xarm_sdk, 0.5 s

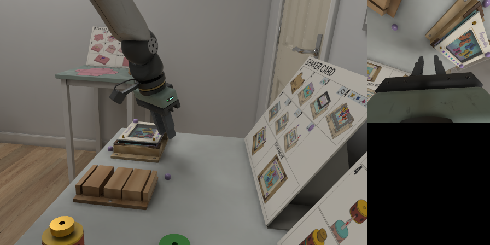R 482 -395 78, 27 -24 -93, 67 75 0, 27. Base. Camera -219 -504 342, 94 9 -32, 11 -99 5
arm.set_servo_cartesian([482.4, -394.8, 78.2, 180.0, 21.1, 138.2])
arm.set_gripper_position(207)
base.move(0.0, 0.0, 0.0)

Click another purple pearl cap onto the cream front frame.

arm.set_servo_cartesian([389.0, -418.3, 60.6, 179.9, 18.2, 131.2])
base.move(-0.2, 0.0, 0.0)
